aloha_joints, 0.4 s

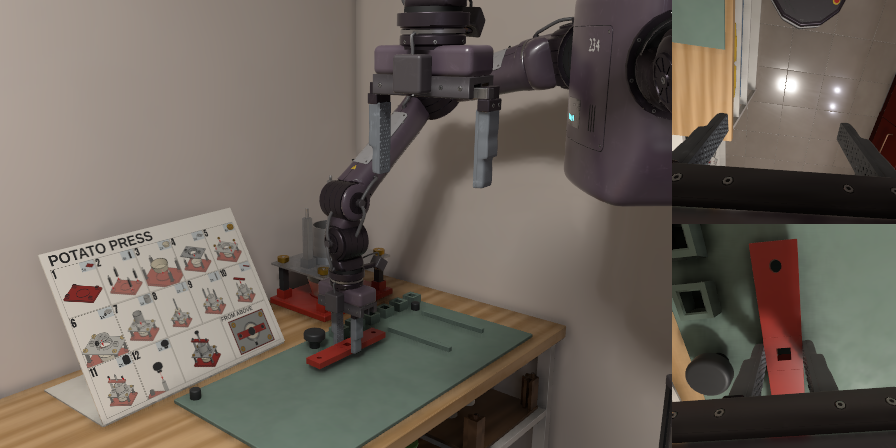R joints 76 41 -121 79 -49 -3 81, 470 -276 35, 0 0 -100, -75 66 0, 35. L joints 167 51 -143 123 -82 41 -165, 378 279 482, 0 0 -100, -78 62 0, 110. Torso joints 927. Base. Camera 452 989 615, 3 -97 -26, -100 -3 -1
[2.915, 0.894, -2.503, 2.151, -1.424, 0.717, -2.877, 1.00, 1.322, 0.715, -2.108, 1.372, -0.848, -0.059, 1.416, 0.32, 0.927, 0.000, 0.000, 0.000]

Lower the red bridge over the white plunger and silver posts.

[2.917, 0.893, -2.502, 2.151, -1.426, 0.720, -2.878, 1.00, 1.474, 0.846, -2.121, 1.503, -0.944, -0.025, 1.395, 0.23, 0.926, 0.000, 0.000, 0.000]
